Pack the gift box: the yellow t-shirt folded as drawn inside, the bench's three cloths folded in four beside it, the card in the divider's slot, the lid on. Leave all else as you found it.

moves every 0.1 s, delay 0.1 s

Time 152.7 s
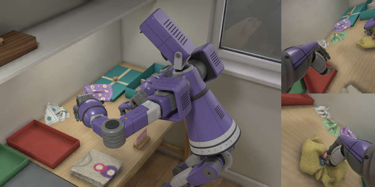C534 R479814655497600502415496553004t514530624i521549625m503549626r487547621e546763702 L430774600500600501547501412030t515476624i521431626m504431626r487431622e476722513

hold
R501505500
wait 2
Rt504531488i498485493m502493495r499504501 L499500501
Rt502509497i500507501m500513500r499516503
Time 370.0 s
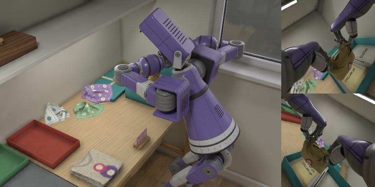C534 R532762728466594503406466508004t517533625i522552626m507553627r488547622e641723703 L519762708481594528551534421000t518466624i522451625m508452625r488453622e480723629

hold
hold
hold
hold
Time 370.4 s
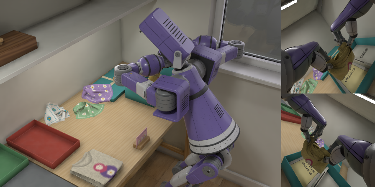C534 R532762728466594503406466508004t517533625i522552626m507553627r488547622e641723703 L519762708481594528551534421000t518466624i522451625m508452625r488453622e480723629

hold
hold
R501505499500500499500 L501505499
R501510498 L501510498499500499500e501515499
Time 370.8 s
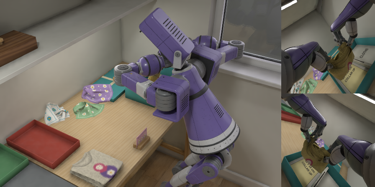C534 R532762728466594503406466508004t517533625i522552626m507553627r488547622e641723703 L519762708481594528551534421000t518466624i522451625m508452625r488453622e480723629

R501516497500500498500 L502516496498500498500e500522497
R501519497500500497500 L502519496497500498500e500522497
R501522497500500496500 L501522497497500498500e502523497
R501523498500500496500 L501524498497500498500e503527495
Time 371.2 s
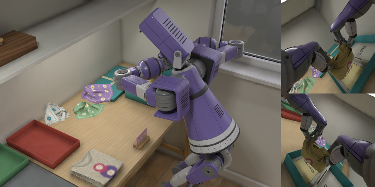C534 R533767727468595503406468509004t517533625i522552626m507553627r488547622e641723703 L520767707483595527552532420000t518466624i522451625m508452625r488453622e481730628

R500525499500500496500 L500525499497500497500e504529494
R499525500499500496500 L499525500496501498500e505528494
R499524501499500496500 L499524501496500498500e504523495
R498524501500500495500 L499524502497500498500e505521495
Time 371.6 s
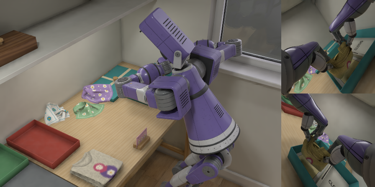C534 R533778727474597502404474509004t517533625i522552626m507553627r488547622e638722706 L520778706486597521552525419000t518466624i522451625m508452625r488453622e482741626

R496521502500500496500 L496521503497500498500e505521494
R493518504500500497500 L493518504497500498500
R488515508500500497500 L488515508498500498500
R483514511 L483514511499500499500
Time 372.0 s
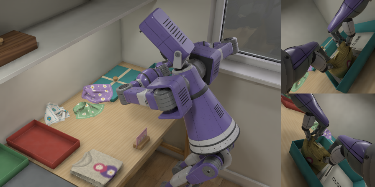C534 R532787727480598502402480509004t517533625i522552626m507552627r488547622e633721711 L519787707489598516553520418000t518466624i522451625m508452625r488453622e484749624

R480513512500500498500 L480514512499500499500
R481513512500500498500 L481514512498500499500
R483513512500500498500 L482513511498500499500
R484514511500500498500 L483513511499500499500
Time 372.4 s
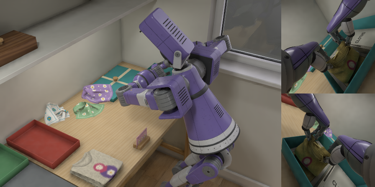C534 R524793732483599501402483509004t517533625i522552626m507552627r488547622e624721718 L511793712491599514553517417000t518466624i522451625m508452625r488453622e484751623

R485513510500500498500 L484512510499500499500
R486511509 L486511508e500498501
R489508507500500499500 L490509506
R493506505 L492506505500500499500
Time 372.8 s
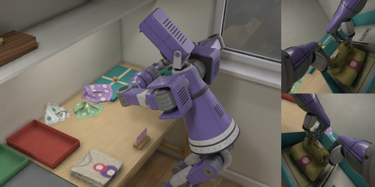C534 R518798736485599501401485509004t517533625i522552626m507552627r488547622e614722723 L505798716492599512554514417000t518466624i522451625m508452625r488453622e484751623

R496503503
L498501501
hold
hold
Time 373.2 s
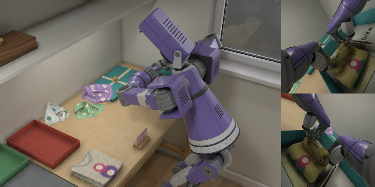C534 R516800737486599501401486509004t517533625i522552626m507552627r488547622e611722724 L503800717493599512554514417000t518466624i522451625m508452625r488453622e484751623

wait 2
R501503500500500499500 L501502499499500500500
R502506499 L502505499
R503509498500500498500 L504509499499500499500
R504511498500500498500 L504512499498500499500
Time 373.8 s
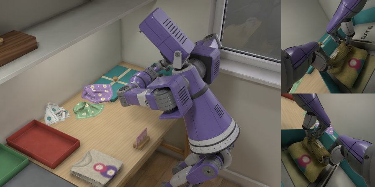C534 R516802737487599501401487509004t517533625i522552626m507552627r488547622e611722724 L503801717493599511554513417000t518466624i522451625m508452625r488453622e485751623

R504513498500500497500 L504514498498500499500
R504514499 L503513498498500499500
R502513499500500497500 L502513499498500499500
R502513498 L502513499498500498500
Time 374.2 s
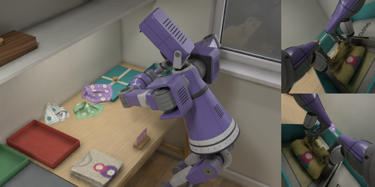C534 R518807737490599501401490509004t517533625i522551626m507552627r488547622e610723725 L505807716495600508554510416000t518466624i522451625m508452625r488453622e487754623

R502511499500500498500 L502511499498500499500
R502508500500500498500 L501508499
L500505499499500500500
hold
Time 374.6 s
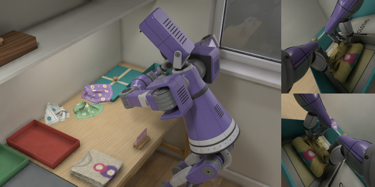C534 R518810736493600501401493509004t517532625i522551626m507552627r488547622e608724725 L506810716496600506554508416000t518466624i522451625m508452625r488453622e488755624

R500502500
hold
Rt502535485i497478490 Lt501468486i497517491
R499502500t501526490i498487494m498494495r499506501 L499502501t500477492i498509496m497504497r499495501
R498502501t499507497i499504499m498508499r499513501 L497502502t498495498i499490501m497491500r499487501
R497502502t499494499i500516501m498516499r499523502 L497502502500499500500t498508500i500482500m498482500r499479500
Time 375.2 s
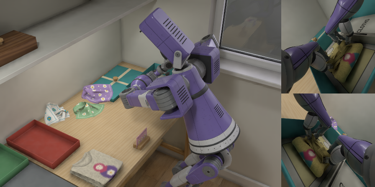C534 R518811736493600501401493509005t516532625i521551626m506552626r487548622e607724725 L506810716496600506554507416000t517466624i522451625m507452625r487452622e489755624

R497501502t499491499i500517499r500515499 L496502502t498512500i500483500m498479501r500484499
R497501502500501500500t499489500i500515498m499512499r501510499 L497502502t498515501i500484499m499484499r501490499
R497501502t499492500i500511498m499505500 L497501502t498511501i500492500m499494500
R497501502t500495500i500504500m500502500 L498501502t499508501i500499500m500500499
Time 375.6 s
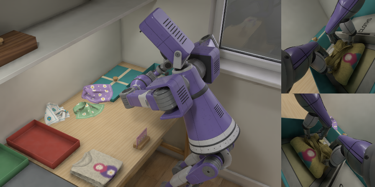C534 R517811737493600501401493510028t515525624i521569625m504568625r487568622e606724726 L504811717496600506555507417028t516473624i521431625m504430626r487432622e489755624

R497500502i500498501 L497501502500499500500m500502500r500499500
R497500501t501506500i500500501r500498500 L497501502t499500500i500499500m501500500r500501500
R497500501t501514498i500497499m500498499 L498501502t501492499i500501500m500501500r500503500
Rt501520496i500494499m500496499 L499501501t501486498i500503499m500502499
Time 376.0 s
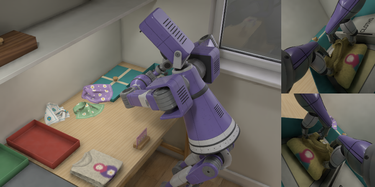C534 R516811738493600501401493510034t515522624i521572625m504570625r488569622e605725726 L503811718496600506555507417035t515479624i521430625m504430625r487431622e489755625

R499501501500501500500t501516496i500493499m500496499 Lt502484497i500506499m500503499
Rt500508498i500496499r500498500 Lt501490498r500501500
R500500500t500500501i500499500m500498500r500497500 Lt500497500i500502500r500502500
Rt499496502i500501501 Lt500502501r500503500
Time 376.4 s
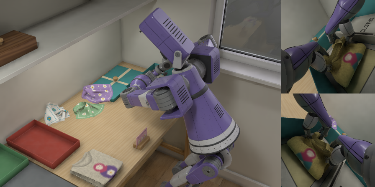C534 R515812738493600501401493511012t516539621i521566624m504566624r488567622e604725726 L503811718496600506555507417016t516464622i521434624m504432624r488434622e489755625

Rt500495502i500502501m500500501r500498500 Lt500504501i500499500
Rm500500501r500498500 Lt500504501m500501501r500502500
Rt500497501m500499500r500498500
Rm500499500 Lt500503501i500499501
Rt499498501i500501500
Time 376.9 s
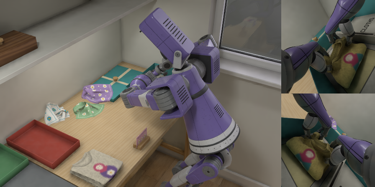C534 R515811738493600501401493511018t516534623i521569625m504565625r488563622e604725726 L503811718496600506555507417020t516467623i521433625m504433625r488437622e489755625

R499500501500500501500 L499500501501500500500t500503501
R497500502500500503500t500498500 L497500501502500501500r500501500
R495499503500500504500t500499500r500499500 L495499502503500503500e496498499
R494499505501500506500e497498501 L493499503505500504500e496498498
R493498506501500507500e496498501 L492498505506500504500e497501496
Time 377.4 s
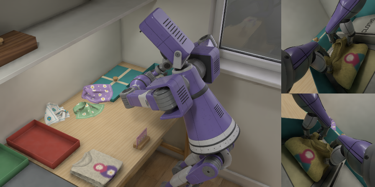C534 R515811738491600501401491511021t515532624i521569625m504565625r488563622e604725726 L502811718495600508555509417022t516469624i521432626m504433625r488437622e489755624

R492498506501499508500e497501501 L491498505507500504500e499506495
R492499505501499508500e499507500 L490499505507500504500e500510494
R491499507501500509500e502512498 L490499505507500505500e501511493
R491500507501500509500e505519496 L491500505507500505500
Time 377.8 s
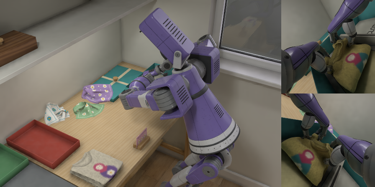C534 R511810741481598502402481510021t515531624i521569625m504565625r488562622e603726726 L498810720489598516555519418022t516470624i521432626m504434625r488438621e488757623

R492500507501500508500e507523494 L491500505507500505500
R492500505501500508500 L492500505507500504500
R492499504501500508500 L493500504507500504500
R494499503501500508500 L494499503506500504500
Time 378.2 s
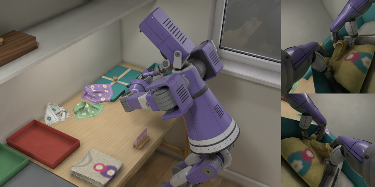C534 R507810744468595503406468510021t515531624i521569625m504565625r488562622e605734724 L494810723482595527553532421022t516470624i521432626m504434625r488438621e488759621

R498493502501500506500 L497494501505500503500
R501484501 L500485500502500501500
R501477499500500498500 L503479499498500499500
R503479497499500496500 L504479498496500498500t499504500m500499500r500494500
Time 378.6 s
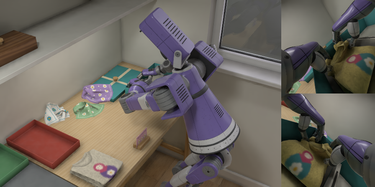C534 R505807745461592504409461510021t515531624i521569625m504565625r488562622e609738722 L492807724478592533551539424022t516470624i521432626m504434625r488438621e487760620

R505481497499500495500 L505481497496500497500t499505500i500498500m500497500r500492500
R508483495499500493500 L508482496495500496500
R510481493499500492500 L510482494493500496500i500499500e493484506
R511483493499501493500t500494500i500499500m500504500r500507500 L511484493493500496500t500501500e493482507
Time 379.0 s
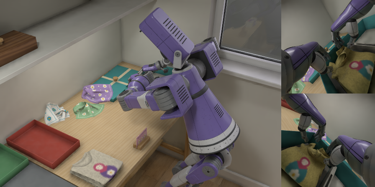C534 R507799743468595503406468509021t515531624i521569625m504565625r488562622e609727724 L495799723482595527553533422029t515475624i521431626m504431625r488431622e485756620

R510488494499501494500t500493500i500500501r500508500 L510487494495500497500e496487505
R506492496 L507492496497500498500
L503497499
Ri500500499m500501500 L501499500
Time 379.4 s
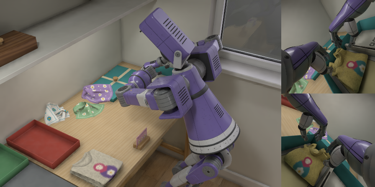C534 R512793741475597503404475511029t515525624i521570626m504569625r488569622e613723723 L499794720486597520554525419030t515475624i521431626m504431625r488430622e483751622

hold
hold
hold
R500500500500500499500
R501502500500500496500 L503502499497500498500
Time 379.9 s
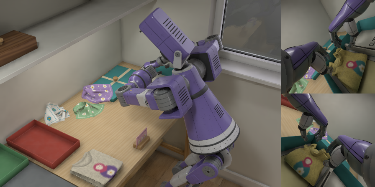C534 R512793740476597502404476511030t515524624i521569625m504569625r488570622e613723723 L499793720487597520554524419030t515475624i521431626m504431625r488430622e484751623

R501504500499500493500 L506504499494500496500
R502507500499500489500 L510507498491501494500
R502509500499500486500 L512510497488501493500
R501511499499500484500 L512512497487501491500
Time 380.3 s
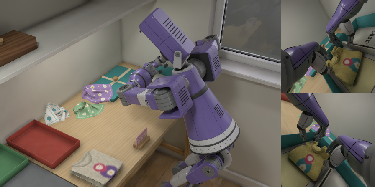C534 R513796740488599501401488511030t515524624i521570625m504570625r488570622e611724724 L502796719493599511555513417030t515475624i521431626m504431625r488430622e485750624

R501513500498500484500e479501507 L510513498487500491500
R501515499498500485500 L508514498487501492500
R500515500499500487500 L507515499489501493500e510494511
R501517499499500492500 L504517499494500496500e506497506
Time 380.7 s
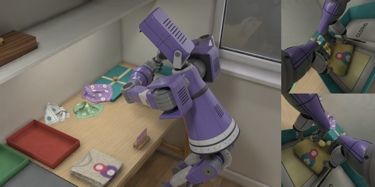C534 R514801740509600499401509511030t515524624i521570625m504570625r488570622e603725727 L507801717505600492554490416030t515475624i521431626m504431625r488430622e490749629

R501517499 L503517499
R501520499 L503519499
R500521499 L502520499500500500500
R500517500 L501517499
